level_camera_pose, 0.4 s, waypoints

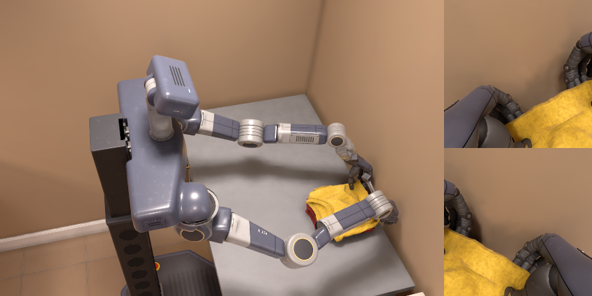R 537 1292 898, -19 94 28, 95 10 30, 31, tips 15 24 125, 21 70 125, 4 70 125, -12 70 122, -28 72 110. L 507 1292 1022, -4 94 -34, -98 -10 -16, 30, tips 15 -24 124, 21 -69 125, 4 -69 125, -13 -70 122, -28 -72 109. Base. Camera 2180, 0 73 68, 100 0 0
R634823475481594528595510530031t500500500i500500500m500500500r500500500l500500500 L627823506496594466402490484030t500500500i500500500m500500500r500500500l500500500 B500500500

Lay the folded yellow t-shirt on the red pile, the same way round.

R634815474485594529596506529031i500501500l500499500 L626815507500594467402494482030i500499500m500499500
